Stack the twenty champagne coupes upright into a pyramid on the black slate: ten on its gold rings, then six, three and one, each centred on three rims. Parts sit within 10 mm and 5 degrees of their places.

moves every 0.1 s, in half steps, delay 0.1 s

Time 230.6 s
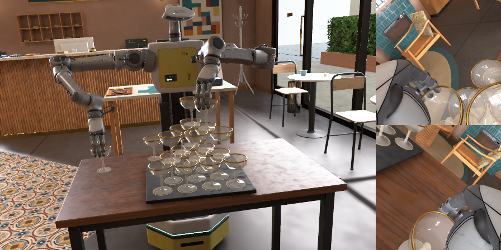C516 R392631607500600500521500402103t509492633i524610636m507611635r488611631e330540686 L512572559500600498531501595081t511496634i525398636m507398635r490401631e587539641

Rt500501500i500502499r500499500 Lt494487500i499503500
Rt501505501i500499500m499497500r500496500 Lt497494500i500501500m500504500r500501500
Rt501508501i500496500m499493500r500492500 Lt500500499i500499500m500499500r500499500
Rt502510500i501504499m500490500r500490500
Rt500501500m500501500r500498500 Lt500501500i500498500m500499500r500499500
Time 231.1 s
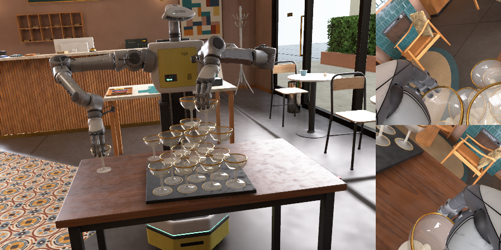C516 R392631607500600500521500402093t510497634i524605637m506606635r488605631e330540686 L512572559500600499531501595083t511497633i525398636m507397635r490400631e587539641

Rt500513502i500497501m500499500 Lm500499500r500499500
Rt500528501i499484503m500495500 Lt500502500i500498500m500498500r500498500
Rt501540498i499478504m500489500 Lt499505500i500495500m500495500r500494500
Rt501535497i499480503 Lt498510500i500493499m500492500r500491500
Rt501536496i498478502m500488500r500498500 Lr499492500
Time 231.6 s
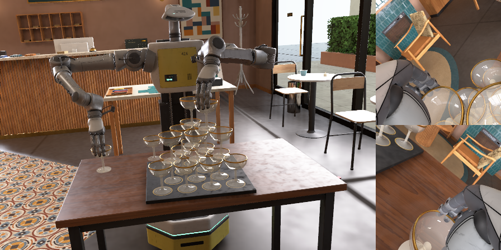C516 R392631607500600500521500402083t511506635i525607637m506604636r488605631e330539686 L512572559500600499531501595093t510501633i525392636m507393635r490395631e587539641

Rt501535495i498477502 Li500497499m499497500
Rt501535496 Lm499500500
Rt501535496i498480502m500488500
Rt501535496 L501494502
Rt501535496 L501486502i500501500
Rt500535496 L501468504
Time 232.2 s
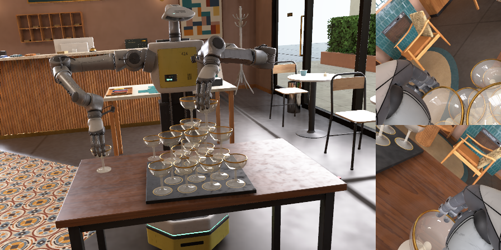C516 R392631607500600500521500402081t511507635i525604637m506604636r488603631e330540686 L511572559500600499531501595104t509509633i525388635m506389635r489389631e587539641

Rt500535496 L501448504
Rt500535496 L494432513
Rt500535496 L482422526
Rt500535496 L466432549500502500500e487458494
Rt500535496 L448456569500504500500e487472494
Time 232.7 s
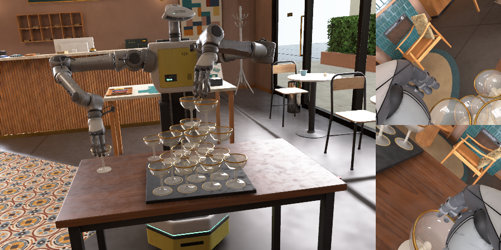C516 R392631607500600500521500402081t511507635i525604637m506604636r488603631e330540686 L510559561500600499531502595103t509509633i525389635m506389635r489389631e585532640

Rt500535496 L439488581500506500500e489488495
Rt500535496 L435512586502506501500
Rt500535496 L435526586502506501500
Rt500535496 L436530584502506501500
Rt500535496 L436532584502506501500
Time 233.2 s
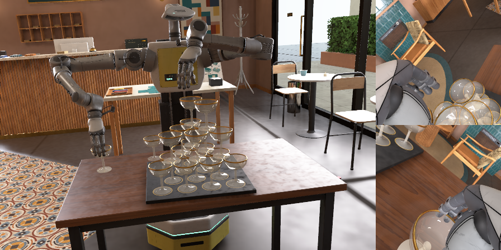C516 R392631607500600500521500402081t511507635i525604637m506604636r488603631e331539686 L494556580500600498535502594103t509509633i525389635m506389635r489389631e583529639

Rt500535496 L436532584502508499500
Rt499535496 L438530585502508499500
Rt499535496 L435530586502508501500
R501492502t499535496i499481502 L436530584502508501500
R501484502t499535496 L436532584502508501500
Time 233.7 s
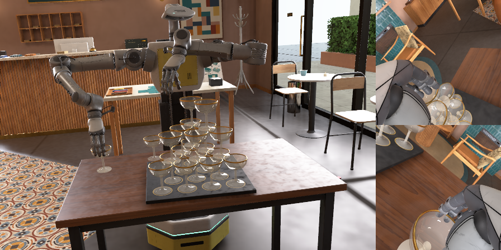C516 R392631607500600500521500402081t511507635i525604637m506604636r488603631e331539686 L476565602500600499540501591103t509509633i525389635m506389635r489389631e574534635

R504466501t499535496 L438534583500508500500e440518484
R508446500t499535496 L438538583500508500500e436516485
R521428493t499535496 L441544579502508501500
R538420483t499535496 L444554576502506501500
R558418470t499535496 L451564567502506501500
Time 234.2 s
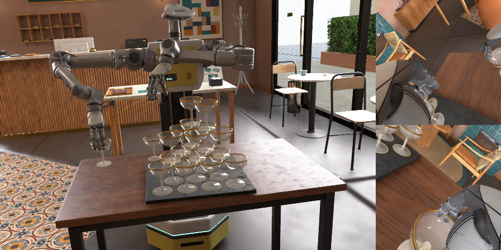C516 R393621607500600500521500402081t511507635i526604637m507604636r488603631e331534686 L459575622501600499547501589103t509509633i525389635m506389635r489389631e559539631

R575426462t499535496 L457578561502508501500
R584434459500498500500t499535496 L467588547
R587438455t499535496 L477596533499506502500
R586440457t499535496 L488600520499506502500e494562513
R589440456t499535496 L497602512500506500500
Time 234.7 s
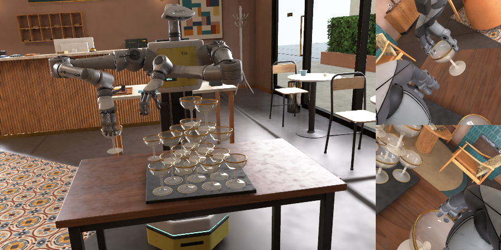C516 R411603597500600501522500402081t511507635i526604637m507604636r488603631e336540672 L448596635501600500551500586103t509509633i525389635m506389635r489389631e546554631

R589440456498498499500t499535496 L500590506
R589440456t499535496 L501574502499502502500
R586440457498498501500t499535496 L502552501499502502500
R586440457498498501500t499535496 L503534503
R586440457t499535496i498481502m500488500 L503516503
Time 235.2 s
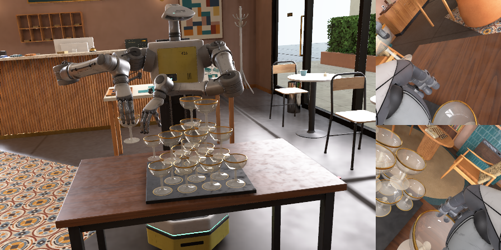C516 R434588585500600500523500403081t511507635i526604637m507604636r488603631e351546649 L447618637501600500554500584103t509509633i525389635m506389635r489389631e547567635

R587440455498498499500t499535496 L501506502
R587440455t499535496
R586440457t499535496
R588440458498498499500t498535496
R588440458t498535496
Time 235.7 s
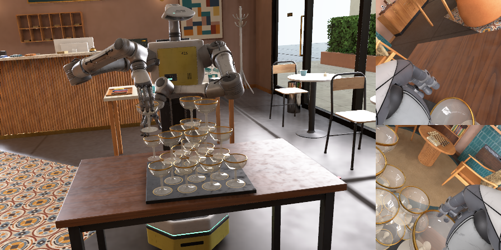C516 R456573573500600500524500403081t511507635i525604637m507604636r488603631e372542630 L448620637500600500554500584103t509509633i525389635m506389635r489389631e548569635

R588440458t498535496
R586440457t498535496
R586450457t498535496e597476462
R584464457498498499500t498535496
R567496466t498535496
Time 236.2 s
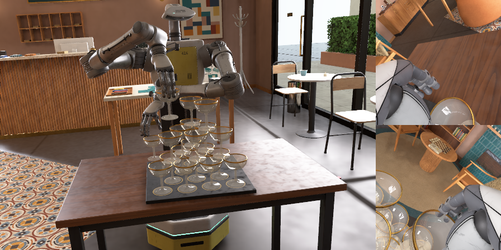C516 R479559561500600501525501403081t511507635i525604637m507604636r488603631e396534618 L448620637500600500554500584103t509509633i525389635m506389635r489389631e547569635

R541530480t498535496
R517542492t498535496
R502534501t498535496
R499518504t498535495
Rt498535495
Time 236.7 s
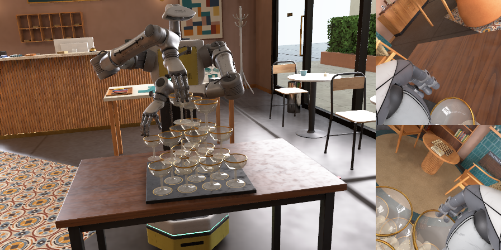C516 R489564556500600500525500403081t511507635i525604637m507604636r488603631e406535616 L448620637500600500554500584103t509509633i525389635m506389635r489389631e547569635

Rt498535496
Rt498535496
Rt498535496
R499502504498500501500t498535496 L502506501
R498510506494500500500t498535496 L504516501
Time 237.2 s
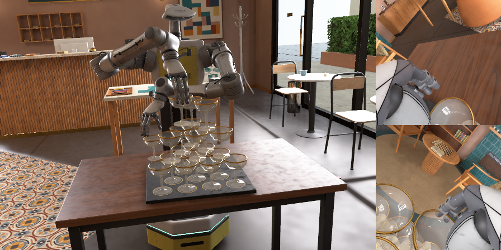C516 R489565556500600500526500403081t511507635i525604637m507604636r488603631e405536616 L448620637500600500554500584103t509509633i525389635m506389635r489389631e547569635

R498518506t498535496 L504530501e507512506
R501526504t498535496 L501540502e504518507
R501526502t498535496 L501540502e504520509
R501520502t498535496 L501530502
R501510502t498535496 L501516502
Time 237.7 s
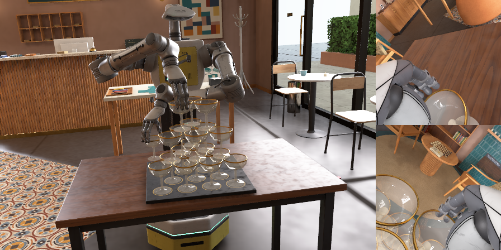C516 R488571556500600497525497403081t511507635i525604637m507604636r488603631e403539617 L448629636500600500554500584103t509509633i525389635m506389635r489389631e548573637

Rt498535496
Rt498535496m501488500
Rt498535496
Rt498535496
Rt498535496
Rt498525498i499487502m500491500 Lt501497500i500504500m500502500r500502500
Rt499507500i500496501m500497500 Lt501493501i500508501m500506500r500505500
Rt500499500i499500500m500501500 Lt501491500m500509500r500508500
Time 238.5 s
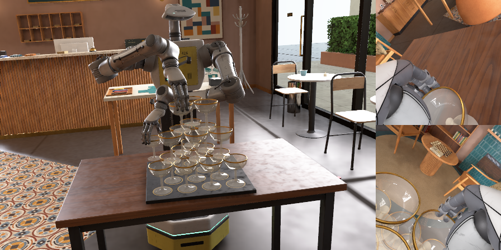C516 R488572556500600497525497403082t511506635i526604637m507604636r488603631e403540617 L448630637500600500554500584099t509507634i525392635m506390635r489390631e548575638

Ri499500500r500501500 Lt501495500i500506500m500510500r500510500
Rm500501500r500502500 Lt501496500i500504500m500505500r500505500
Rt500501500i500501500m500501500 Lt501496500i500504500m500499500r500504500
Rt500498500m500504500r500504500 Lt500489501i500503501m500502500r500503500
Rt499491500i500502500m500505500r500507500 Lt501474500i499512501m500508500
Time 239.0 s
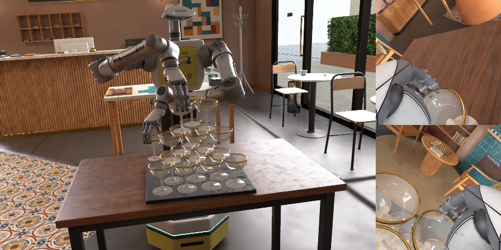C516 R488572556500600497526497403087t511504635i526607636m507606635r488605631e403540617 L448630637500600500554500584085t510499634i525399635m506397635r489400631e548574638

Rt498488499i500504499 Lt502461496i499521500m500513499r500505500
Ri499505499m499502500 Lt502461496i499522500r500506500
Ri499504498 Lt502462495m500514499
R501490502i499502499 Lt501466497i498520500m500513500r500506500
R501478502 Lt501469497i498518500m500512499
